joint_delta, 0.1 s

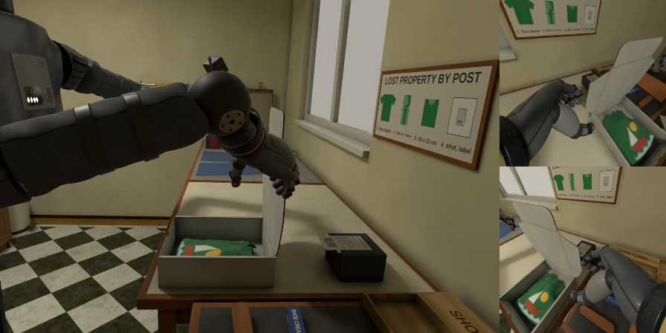R joints 50 49 -37 86 95 -63 14, 599 -206 289, -19 63 -76, 95 30 2, 58, tips 15 12 125, 21 84 126, 4 86 125, -12 85 122, -28 87 109. L joints 55 60 -51 90 102 -52 18, 594 242 286, -12 -65 -75, -98 19 -1, 49, tips 15 -15 125, 21 -79 125, 4 -79 125, -13 -80 122, -28 -81 110. Torso joints 740. Base. Camera 556 -754 442, 5 97 -23, 100 -4 5

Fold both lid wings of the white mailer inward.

R504501496488508533544495t500502500i500498500m500498500r499497500l500498500 L498495511482515516528501t500500500i500500500m500500500l500499499 B500500500
